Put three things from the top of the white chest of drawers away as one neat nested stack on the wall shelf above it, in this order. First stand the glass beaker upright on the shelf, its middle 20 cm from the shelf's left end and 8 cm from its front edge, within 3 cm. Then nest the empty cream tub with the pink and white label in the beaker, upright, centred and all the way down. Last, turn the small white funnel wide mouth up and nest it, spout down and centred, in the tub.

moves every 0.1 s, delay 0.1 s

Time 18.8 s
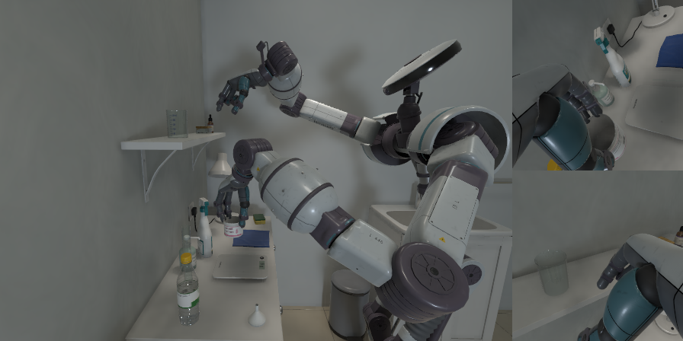C510 R476488470452584474431482570040t522513654i522592655m509554593e543470576 L479562439500600499569499427055t522480653i530405655m506405654e567564352

R533542494506496504500t499510500i500495500e505493504 L501447507500502499500
R532544493507495503500t500511500i500497500e499503501 L500447508500502500500
R528546492507493502500t500511500e495511498 L498448508
R524546491507492501500t500500499i500498500e494513498 L495447508500501500500
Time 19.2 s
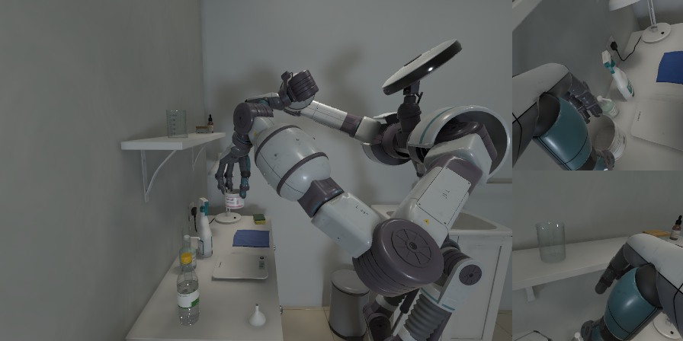C510 R489504468448583478428472563026t521523654i522586655m509554593e544470577 L479542442500600499567499426055t522480653i530405655m506405654e557552357

R520548490507491500500t501503499i501493499m500500498e492517498 L494448508
R516549487507489500500t500502500i500499500m499500500e492516496 L493447508500501500500
R511550485507487498500i500501500e492518495 L492448508
R507549483507487497500t500504501m500500501e492518495 L491447508
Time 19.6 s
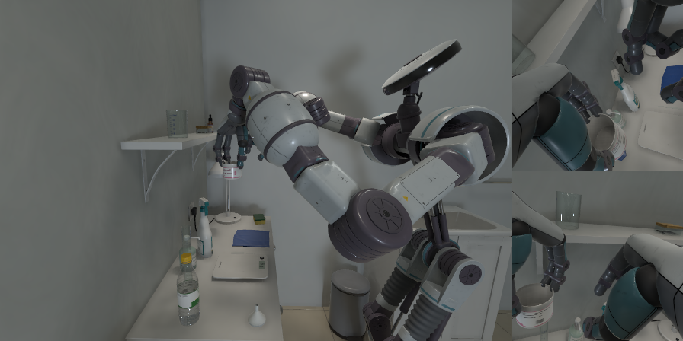C510 R497525464450584479420465548021t522527653i523583654m508554592e540477575 L477519446501600499566499425055t522480653i530405655m506405654e547538364

R503549482506486496500t500503500i500498500m500500499e492520495 L490449509e482461517
R500548480506485495500t500501500i500501500m501500500e492524495 L489448509501501500500e487452509
R497549479506485495500t500501499e490531495 L487449509e489452510
R495548477506485494500m500500501e491529493 L485449508
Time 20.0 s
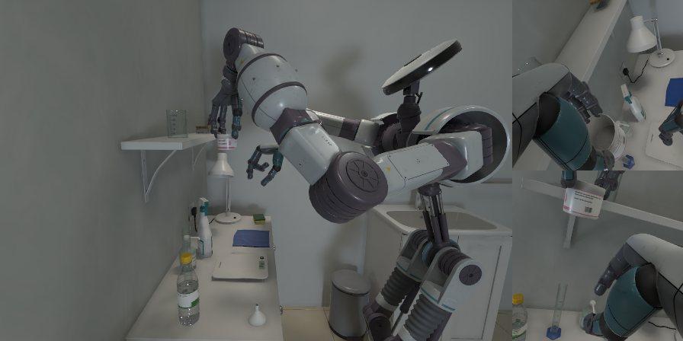C510 R499549454461590479409466524019t522530653i523584655m509554593e536488572 L471493450501600500565499424055t522480653i530405655m506405654e540519370

R494547477506486494500e492524490 L482452510500500501500
R494546476506486494500e493520487 L478454511
R494546475505487494500e493519484 L476461510500501502500
R495547475505488493500e492519482 L475470509
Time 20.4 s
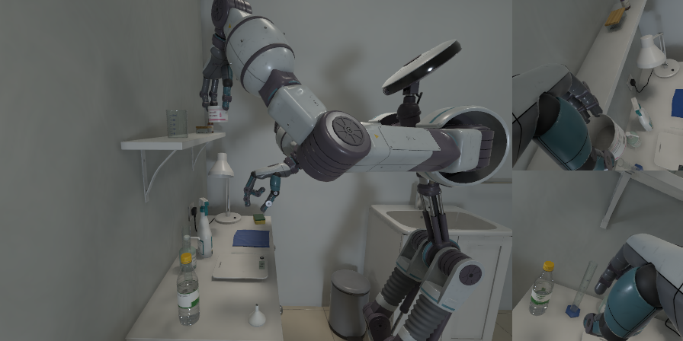C510 R497567445472594481404472504018t522531653i523585655m509554593e533497565 L464475454501600500565499424055t522480653i530405655m506405654e535501382

R495547474506488493500e491520479 L476479508
R494546474506488493500e492519476 L476484507500500501500
R494546474506489493500e493518473 L476488507
R495545473506490493500e494518470 L476490508
